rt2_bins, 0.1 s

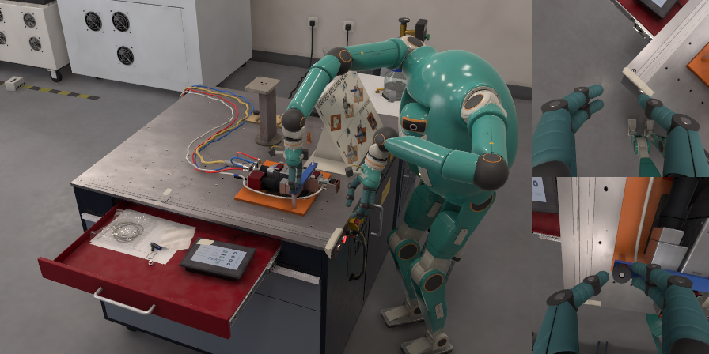R 566 44 908, 0 2 -100, -44 -90 -1, 31, tips 0 -25 145, 12 24 146, -12 24 146. L 456 273 944, 37 1 -93, 0 -100 -1, 47, tips 0 33 146, 12 -32 146, -12 -31 146. Base. Camera 1083 1636 2002, -22 -82 -54, -96 27 -3

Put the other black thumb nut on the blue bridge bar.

0 128 128 136 128 128 128 173 128 123 128 128 132 128 128 132 128 128 128 128 128 128 128 159 128 128 128 128 128 128 128 128 128 128 128 128
